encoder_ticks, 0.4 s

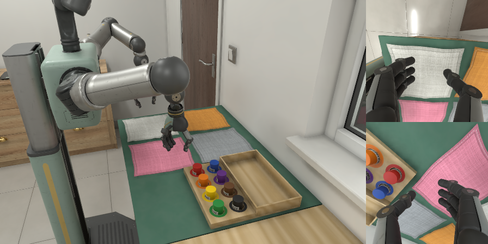R joints 115 44 -115 133 -71 6 38, 402 -185 106, 3 3 -100, -75 66 -1, 47, tips 0 -33 145, 23 31 146, 0 32 146, -23 32 146. L joints 128 65 -127 143 -77 6 -17, 343 295 109, 1 1 -100, 100 -1 1, 60, tips 0 45 145, 23 -33 147, 0 -33 147, -23 -33 147. Torso joints 678. Base. Camera 173 -1131 721, 23 86 -46, 96 -27 -2
3361,2552,734,3563,1242,2118,2481,47,0,-33,145,23,31,146,0,32,146,-23,32,146,3500,2793,601,3676,1171,2121,1855,60,0,45,145,23,-33,147,0,-33,147,-23,-33,147,678,0,0,2048

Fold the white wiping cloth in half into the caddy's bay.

3336,2390,770,3546,1276,2125,2484,47,0,-33,145,23,32,146,0,31,146,-23,31,146,3483,2792,595,3671,1180,2100,1850,47,0,35,144,23,-28,146,0,-28,146,-23,-28,146,678,0,0,2048
